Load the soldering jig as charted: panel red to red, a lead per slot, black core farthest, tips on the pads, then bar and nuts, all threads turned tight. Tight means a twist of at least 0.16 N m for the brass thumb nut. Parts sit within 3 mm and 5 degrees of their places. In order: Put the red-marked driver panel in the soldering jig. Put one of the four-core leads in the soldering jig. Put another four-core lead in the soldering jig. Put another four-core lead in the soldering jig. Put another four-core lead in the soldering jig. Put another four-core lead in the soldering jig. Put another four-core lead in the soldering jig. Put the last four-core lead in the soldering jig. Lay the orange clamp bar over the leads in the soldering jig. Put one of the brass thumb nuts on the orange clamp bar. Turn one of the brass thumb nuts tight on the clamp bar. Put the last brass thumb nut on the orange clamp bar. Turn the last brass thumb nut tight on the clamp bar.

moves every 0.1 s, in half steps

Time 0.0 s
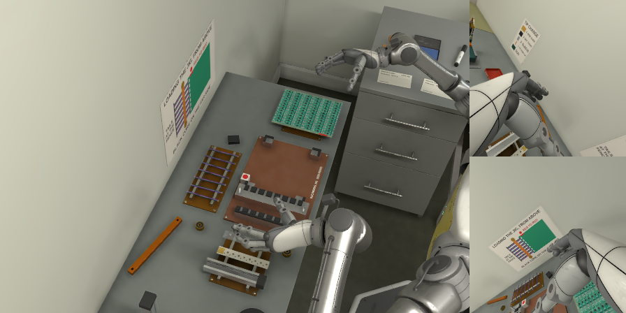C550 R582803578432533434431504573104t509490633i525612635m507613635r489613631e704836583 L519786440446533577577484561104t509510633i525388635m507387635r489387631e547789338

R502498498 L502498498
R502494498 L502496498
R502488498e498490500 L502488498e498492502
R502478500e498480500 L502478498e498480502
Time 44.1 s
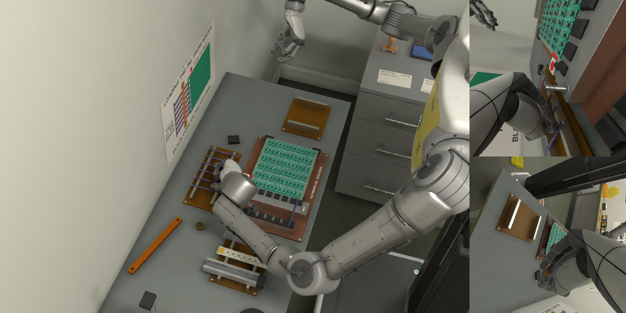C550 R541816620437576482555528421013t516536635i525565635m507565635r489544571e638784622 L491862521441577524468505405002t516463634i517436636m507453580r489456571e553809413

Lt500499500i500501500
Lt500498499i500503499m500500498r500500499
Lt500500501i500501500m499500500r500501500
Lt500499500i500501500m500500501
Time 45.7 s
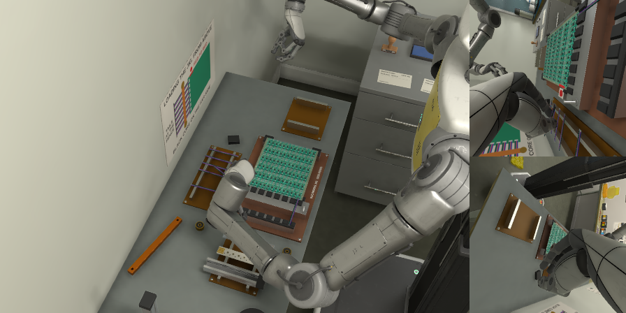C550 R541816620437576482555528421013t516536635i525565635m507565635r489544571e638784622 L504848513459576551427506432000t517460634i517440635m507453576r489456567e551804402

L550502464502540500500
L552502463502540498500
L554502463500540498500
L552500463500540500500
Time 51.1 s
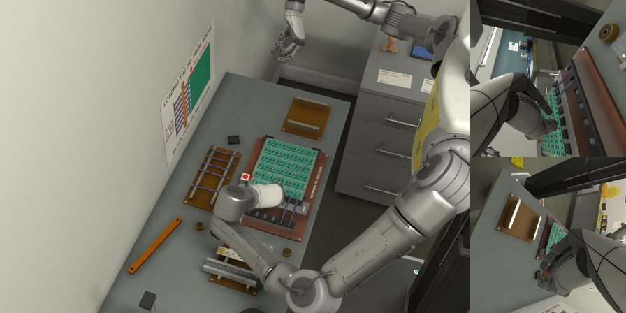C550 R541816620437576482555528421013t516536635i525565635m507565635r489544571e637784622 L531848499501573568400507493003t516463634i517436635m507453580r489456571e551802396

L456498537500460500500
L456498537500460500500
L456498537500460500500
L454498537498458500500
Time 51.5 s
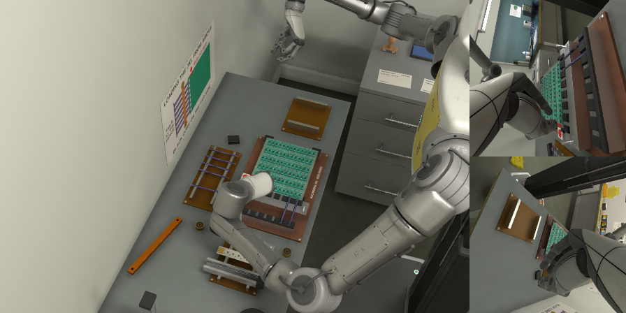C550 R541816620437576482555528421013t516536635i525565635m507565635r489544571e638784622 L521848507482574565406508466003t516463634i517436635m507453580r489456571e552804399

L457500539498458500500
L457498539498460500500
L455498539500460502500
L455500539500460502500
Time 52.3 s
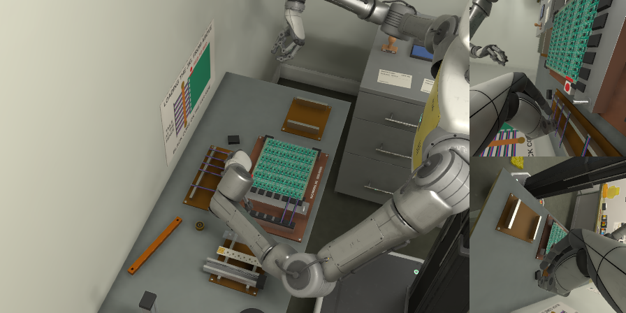C550 R541816620437576482555528421013t516536635i525565635m507565635r489544571e638784622 L499851524450576541444507418003t516463634i517436635m507453580r489456571e550805409

L469528528498462500500
L476530523498468502500
L483528516498474502500
L493516507500484502500
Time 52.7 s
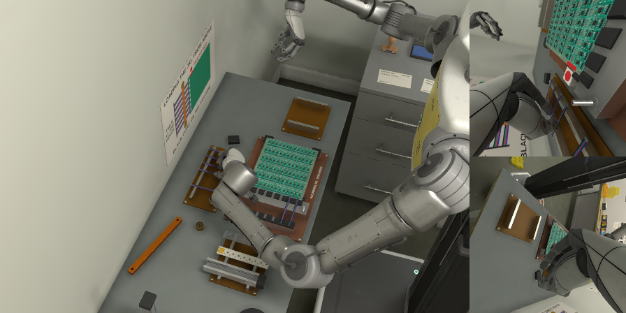C550 R541816620437576482555528421013t516536635i525565635m507565635r489544571e638784622 L494857528442577528463506407003t516463634i517436635m507453580r489456571e549806416

L498506500
L502500498500500500500
hold
hold
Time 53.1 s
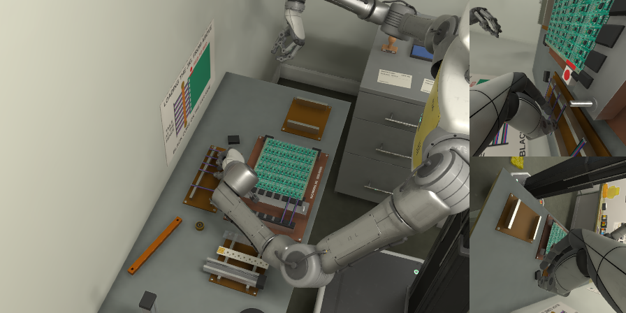C550 R541816620437576482555528421013t516536635i525565635m507565635r489544571e638784622 L494857528442576528464506407003t516463634i517436635m507453580r489456571e550806416

L504508499t500502500i500498500
L504518499
L504520497t500502500
L501516496
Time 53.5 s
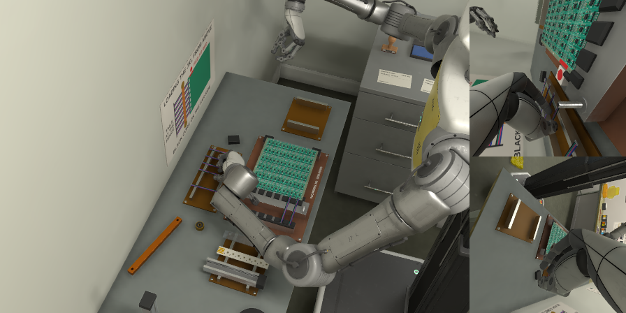C550 R541816620437576482555528421013t516536635i525565635m507565635r489544571e638784622 L494861528442577528463506407006t516465634i517434635m507453580r489456571e551807417

L502508498
L502502498
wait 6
Lt501496500i500502500
Lt501495500i500503500
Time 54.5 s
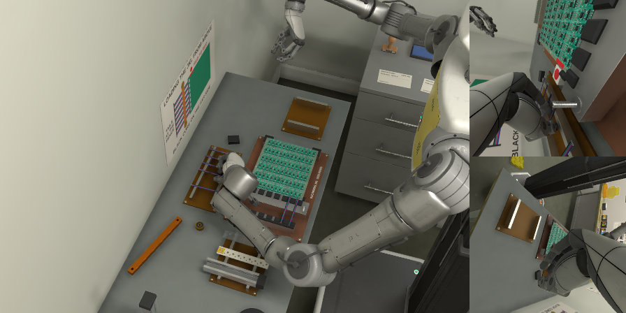C550 R541816620437576482555528421013t516536635i525565635m507565635r489544571e638784622 L494862528442576528463506407005t516465634i517434635m507453580r489456571e551808418

Lt501495500i500504500
Li500504500
Lt500498499i500502499m500500499r500500499
Lt500497499i500502499m500500498r500500498
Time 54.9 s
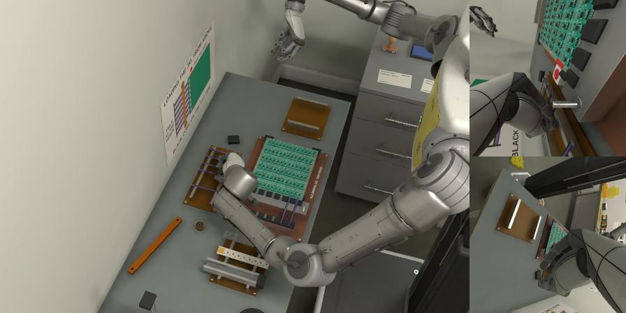C550 R541816620437576482555528421013t516536635i525565635m507565635r489544571e638784622 L494862528442576528463506407000t517460634i517439635m507453580r489456571e551808418

Lm500500497r500500497
Lt500498500i500501500m500500497
L502488498
L501474496500502500500r500500499
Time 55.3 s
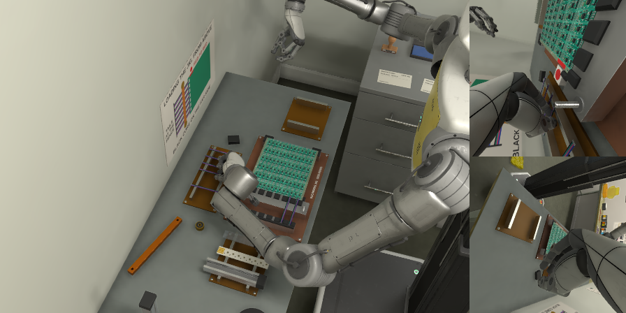C550 R541816620437576482555528421013t516536635i525565635m507565635r489544571e638784622 L494861528442576528463506407000t517459634i517439635m507452577r489456568e551808417

L503460493500510500500
L506448491500524500500
L513448485500534500500
L518458478502538500500
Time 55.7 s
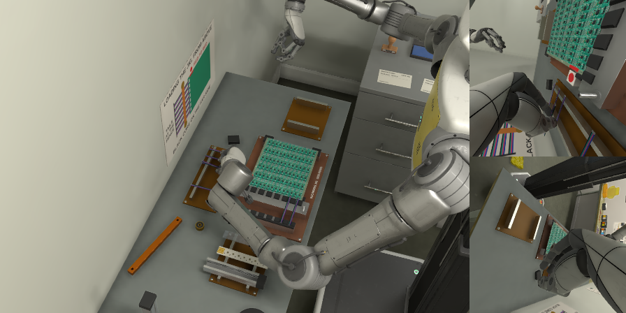C550 R541816620437576482555528421013t516536635i525565635m507565635r489544571e638784622 L496851526448577537447505415000t517459634i517439635m507452577r489456567e548804414

L527472472502538500500
L534484465502538500500
L539490462502538500500
L541496459502538500500
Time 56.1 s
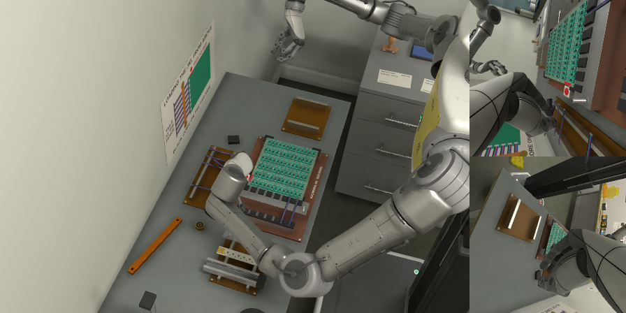C550 R541816620437576482555527421013t516536635i525565635m507565635r489544571e638784622 L503848520460576551427506432000t517459634i517439635m507452577r489456567e548803409

L543500457502538500500
L545500457500538500500
L543500457500538500500
L543500459500538500500m500500499
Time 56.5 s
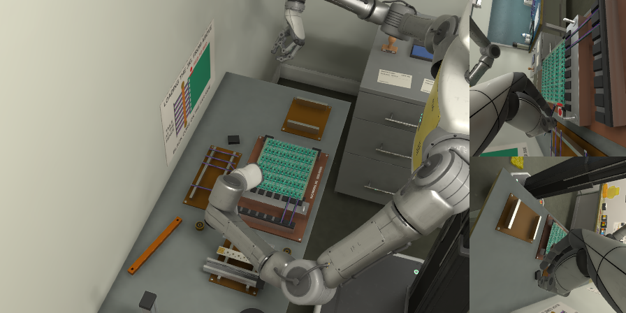C550 R541816620437576482555528421013t516536635i525565635m507565635r489544571e638784622 L513848512474575561411506455000t517459634i517439635m507452577r489456567e549803404

L543500459502538500500
L543500459502540500500
L543500459500540500500
L543500459500538498500
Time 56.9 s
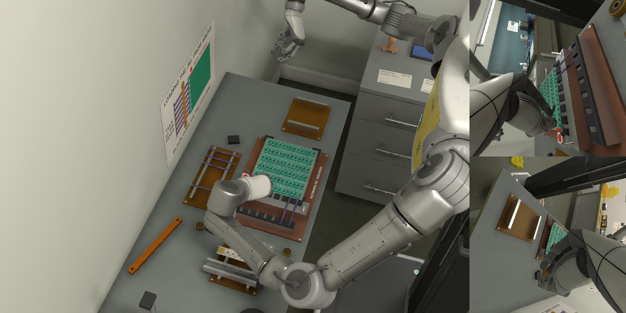C550 R541816620437576482555528421013t516536635i525565635m507565635r489544571e638784622 L522848504491575566402506481000t517459634i517439635m507452576r489456567e548801400

L543500459500538498500
L543500459500538500500
L541500461500538500500
L541500461500538500500
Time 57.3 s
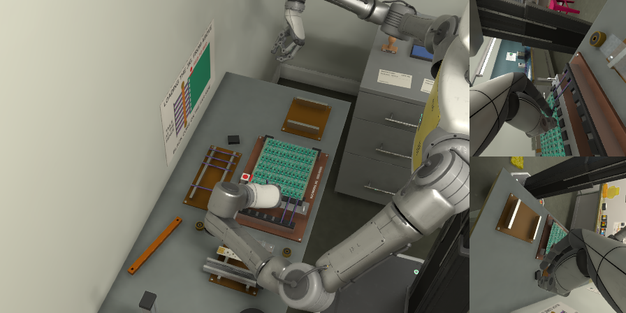C550 R541816620437576482555528421013t516536635i525565635m507565635r489544571e638784622 L531848496509574566400506507000t517459634i517439635m507452576r489456567e547799398

L536508466500540500500
L528520474500540500500
L517530484500534500500
L509534492500522500500
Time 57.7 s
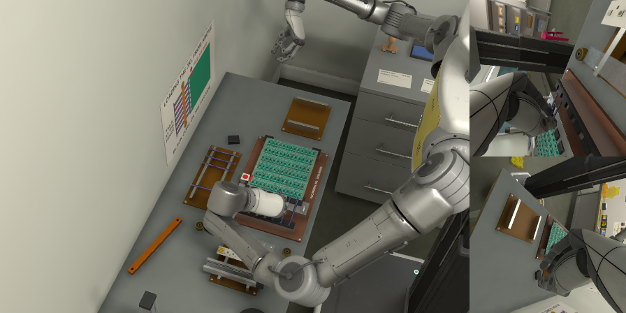C550 R541816620437576482555528421013t516536635i525565635m507565635r489544571e638784622 L536852492524574563405506530000t517459634i517439635m507452576r489456567e545797402

L504528497500512500500
hold
L502502498
hold
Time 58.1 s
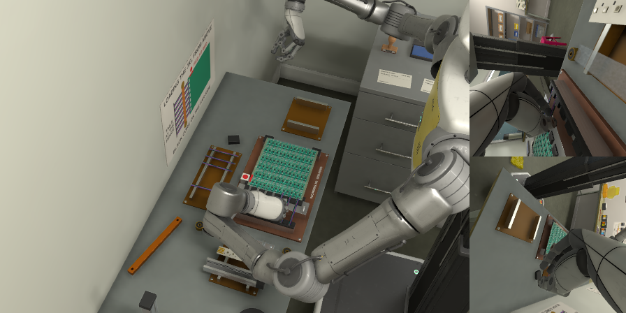C550 R541816620437576482555528421013t516536635i525565635m507565635r489544571e638784622 L537855491528574562407506535000t517459634i517439635m507452576r489456567e544798404

hold
hold
hold
L500500498
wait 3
L502504500504500499500
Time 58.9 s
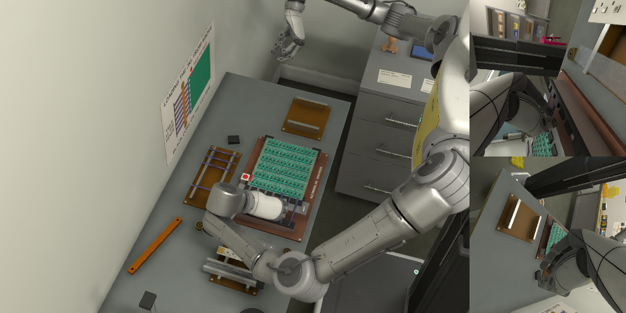C550 R541816620437576482555528421013t516536635i525565635m507565635r489544571e638784622 L537856491527574561406506535000t517459634i517439635m507452576r489456567e544798404

L502508500506498497500
L502510498506498497500
L502508498
L502508498
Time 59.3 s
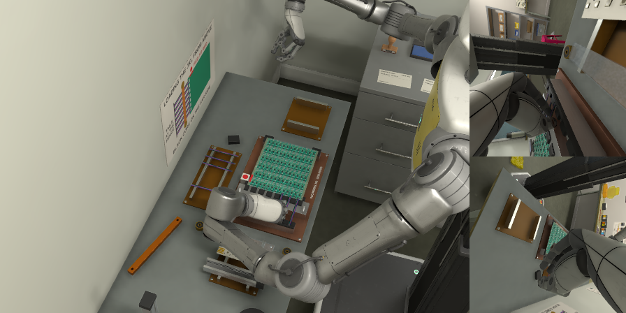C550 R541816620437576482555528421013t516536635i525565635m507565635r489544571e638784622 L537858492528571564406506534000t517459634i517439635m507452576r489456567e545799405

L502506498
hold
hold
hold
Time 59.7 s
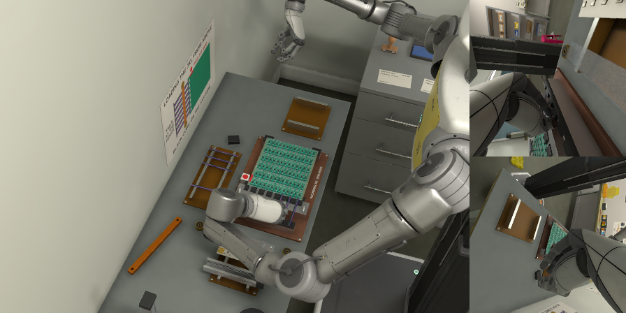C550 R541816620437576482555528421013t516536635i525565635m507565635r489544571e638784622 L537859492528572564406506534000t517459634i517439635m507452576r489456567e545800405

Lt500499500i500501500
L500498498t500499500i500501500
Lt500501500i500499500
hold
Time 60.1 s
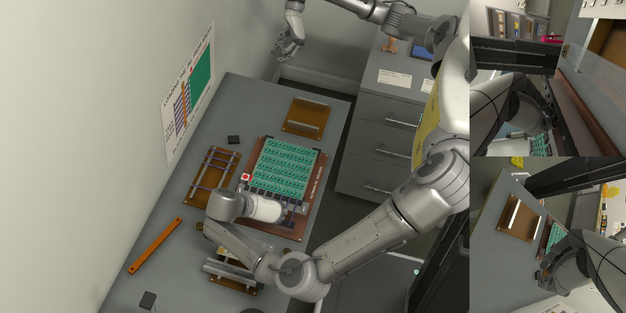C550 R541816620437576482555528421013t516536635i525565635m507565635r489544571e638784622 L537859492528572564406506534000t517459634i517438635m507452576r489456567e545800405

Lt500502500i500498500
hold
hold
Lt500502500m500500502r500500502
L500498498r500500503
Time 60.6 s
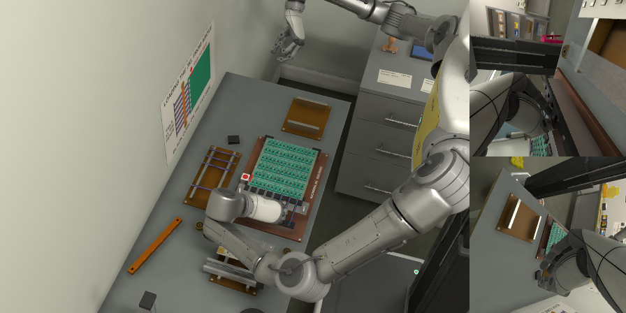C550 R541816620437576482555528421013t516536635i525565635m507565635r489544571e638784622 L536859492528572564406506534001t517461634i517437635m507452576r489456568e545799405

Lm500500502
Lt500501500m500500502
Lr500500501
Lm500500502
L502490498i500499500
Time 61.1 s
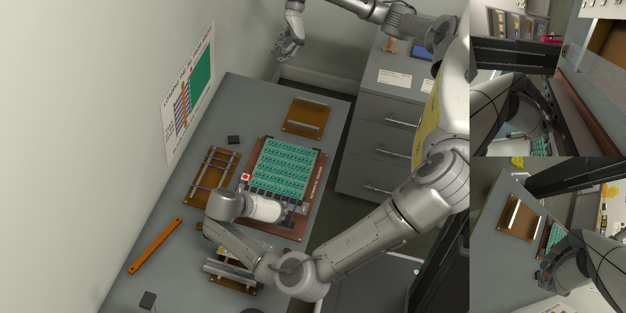C550 R541816620437576482555528421013t516536635i525565635m507565635r489544571e638784622 L536858492528572564406506534003t516463634i517436635m507452579r489456571e545799405

L502474498
L498460502500492500500
L494452513498478500500
L489460525498468500500
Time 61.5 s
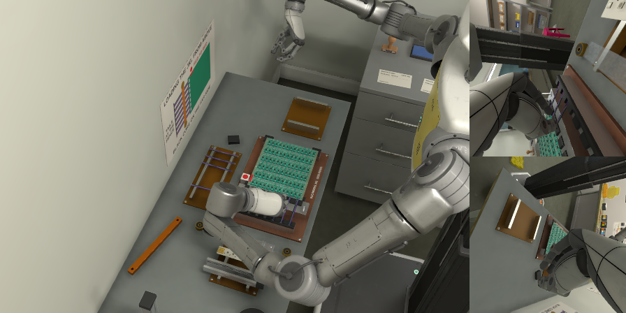C550 R541816620437576482555527421013t516536635i525565635m507565635r489544571e638784622 L535850494521573566403506525003t516463634i517435635m507452580r489456571e545798402

L481474536500464498500
L476488545500462498500
L475496550500462500500e513520516
L473498552500462500500
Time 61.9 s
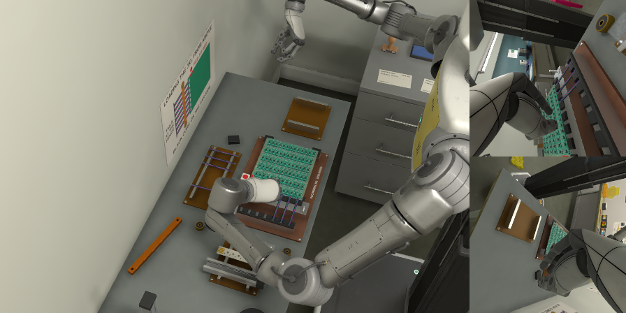C550 R541816621437576482555527421013t516536635i525565635m507565635r489544571e638784622 L529848504504573568400507498003t516463634i517435635m507452580r489456571e547800402

L473498552500462500500
L473498552500462500500
L473500550500462500500
L473500552500462500500
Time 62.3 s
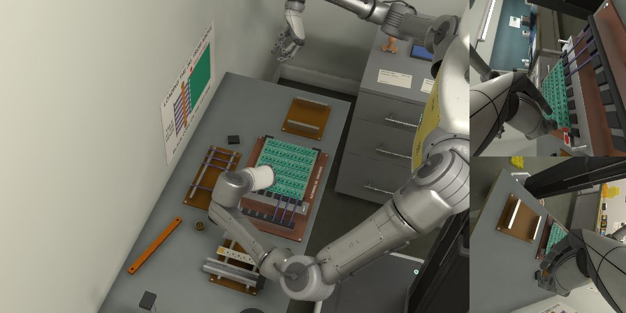C550 R541816620437576482555528421013t516536635i525565635m507565635r489544571e638784622 L522848515486574566404508471003t516463634i517435635m507452580r489456571e548803406

L472498552498460500500
L472498554498460500500
L472498554500462502500
L474498554500462502500
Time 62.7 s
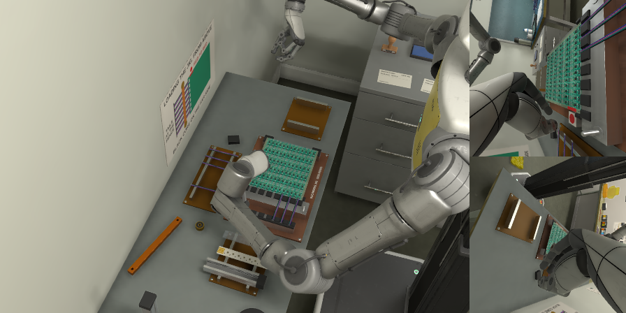C550 R541816620437576482555528421013t516536635i525565635m507565635r489544571e638784622 L515848527469575559416508446003t516463634i517435635m507452580r489456571e549805411

L474498554498462500500
L472498554498462500500
L474500554500462500500
L475506552498462500500
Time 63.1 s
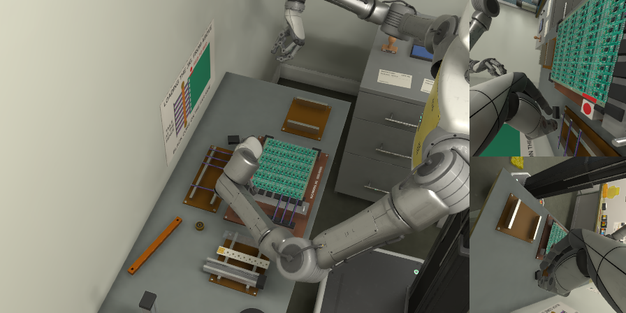C550 R541816620437576482555528421013t516536635i525565635m507565635r489544571e638784622 L509849538455576547434507425003t516463634i517435635m507452580r489456571e547804419

L475512550498462500500
L476518545498462500500e498500551
L480526543498462502500
L485528536498466502500
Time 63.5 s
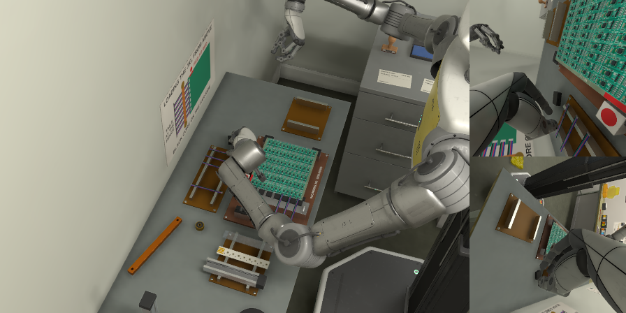C550 R541816620437576482555528421013t516536635i525565635m507565635r489544571e638784622 L503853547444577532456506410003t516463634i517435635m507452580r489456571e547804428

L489530527500472500500
L493522516500480500500
L499512504
L502502498
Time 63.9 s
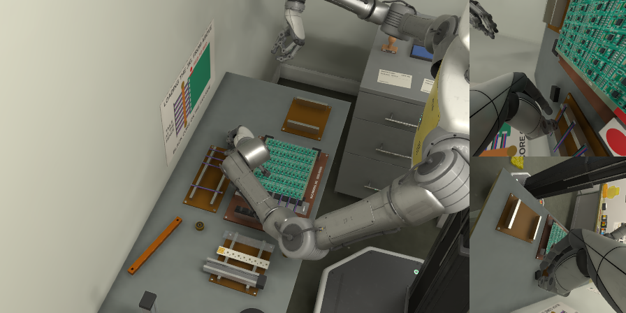C550 R541816621437576482555528421013t516536635i525565635m507565635r489544571e638784622 L502857550441577526467506406003t516463634i517435635m507452580r489456571e549806435

hold
hold
hold
L502508498t499502500i499498500
L502518498
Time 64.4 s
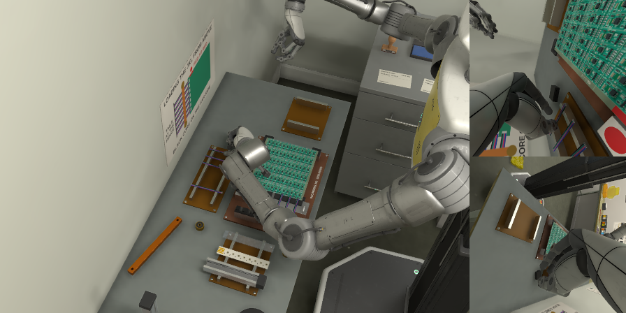C550 R541816620437576482555528421013t516536635i525565635m507565635r489544571e638784622 L502858550441577526467506406004t516464634i517435635m507452580r489456571e550806435

L502520498
L504516499
hold
L502502498m500501500
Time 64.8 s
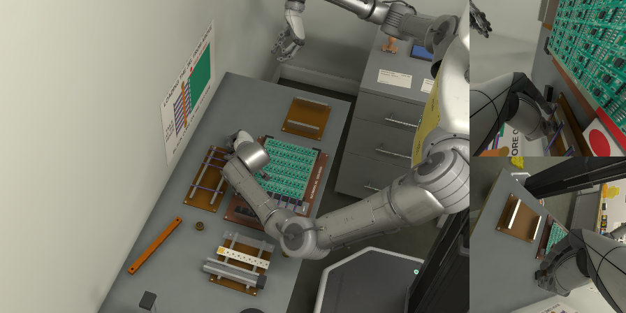C550 R541816620437576482555528421013t516536635i525565635m507565635r489544571e638784622 L502862550441577525467506406006t516465634i517434635m507452580r489456571e551807436

L502498498
hold
Lt500498500i500501500
Lt501495500i501504500
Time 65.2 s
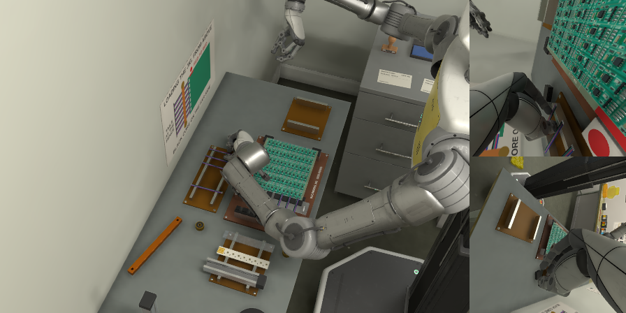C550 R541816620437576482555528421013t516536635i525565635m507565635r489544571e638784622 L502862550441577526467506406004t516464634i517434635m507453580r489456571e551807436

Lt501495500
Li500504500
Lt500497499i500502499m500500499r500500499
Lt500499500i499500500m499500500r500501500
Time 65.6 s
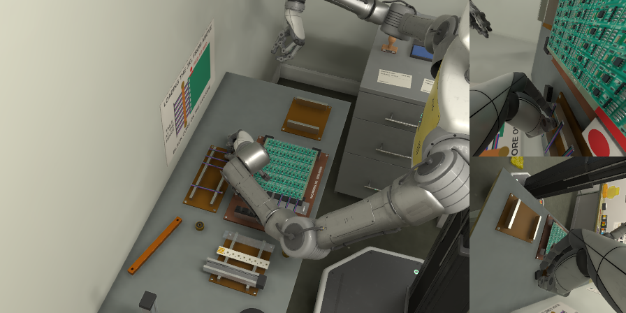C550 R541816620437576482555528421013t516536635i525565635m507565635r489544571e638784622 L502862550441577526467506406000t517460634i517439635m507453580r489456571e551807436

Lt500499500i500501500
Lt500498500i500502500m500500498r500500499
L502494498t500498499r500499498
L502480498500502500500t500497499i500503499m500500497r500499497
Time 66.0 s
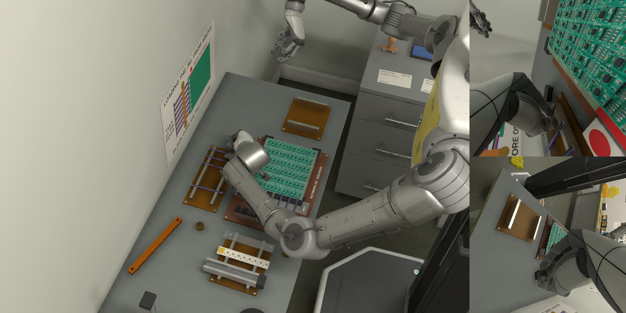C550 R541816620437576482555528421013t516536635i525565635m507565635r489544571e638784622 L502862550441577526467506406000t517459634i517439635m507453579r489456570e551807436

L503464495500506500500
L504450489500518500500m500500498
L507444482500530500500
L511452471502536500500
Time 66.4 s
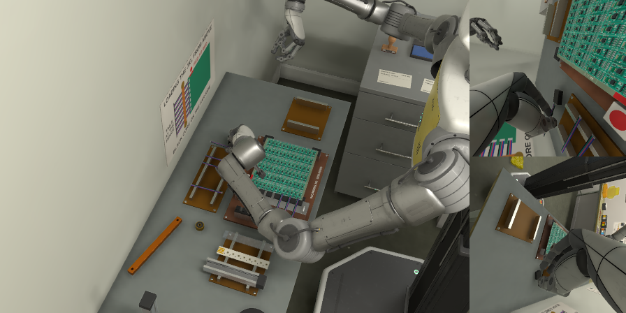C550 R541816620437576482555527421013t516536635i525565635m507565635r489544571e638784622 L503852548445577534453506412000t517459634i517439635m507453576r489456568e546803431

L517464460502538500500
L521480449502540500500
L525490442502540502500
L529498439502538500500
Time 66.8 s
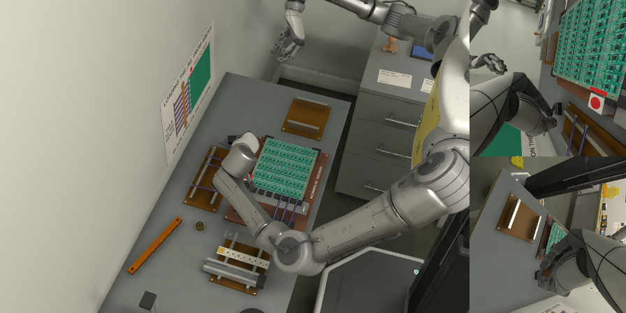C550 R541816620437576482555527421013t516536635i525565635m507565635r489544571e638784622 L507848540455576547433506426000t517459634i517439635m507453576r489456568e545803422

L529500437500538500500
L527500438500540500500
L527500438500540500500
L527500438502538500500
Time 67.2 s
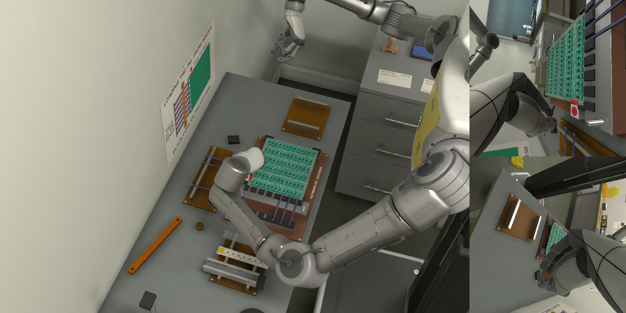C550 R541816620437576482555527421013t516536635i525565635m507565635r489544571e638784622 L514848527471575559413506450000t517459634i517439635m507453576r489456568e546803415

L529500439502538500500
L529502437500540500500
L529500437500540498500
L527500438500540498500
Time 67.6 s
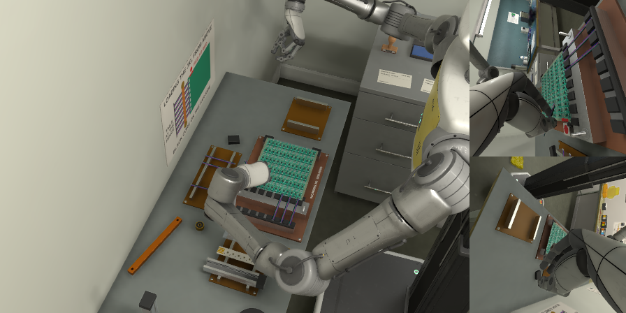C550 R541816620437576482555528421013t516536635i525565635m507565635r489544571e638784622 L520848515489575565403506476000t517459634i517439635m507453576r489456568e546801409

L527500440500540500500
L527500440500540500500
L529500439500538500500
L527500440500538500500
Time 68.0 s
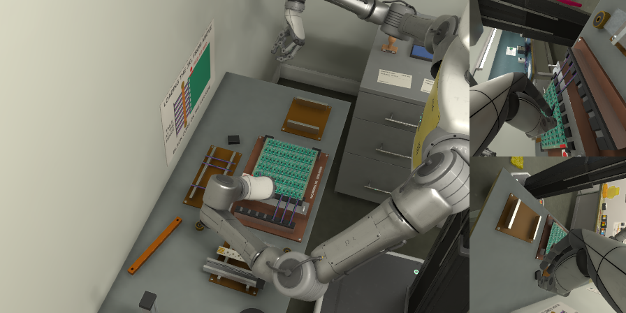C550 R541816620437576482555527421013t516536635i525565635m507565635r489544571e638784622 L526848502506575566400506503000t517459634i517439635m507453576r489456568e544798405

L526502444500540500500
L521512453500540498500
L515524464500538498500
L508534480500530500500
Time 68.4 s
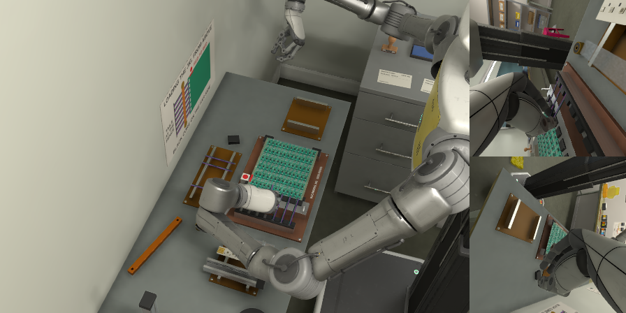C550 R541816620437576482555528421013t516536635i525565635m507565635r489544571e638784622 L531851494524574563405506530000t517459634i517439635m507453576r489456568e542796405

L504536491498518500500
L504522497498508500500
L502506498
hold
hold
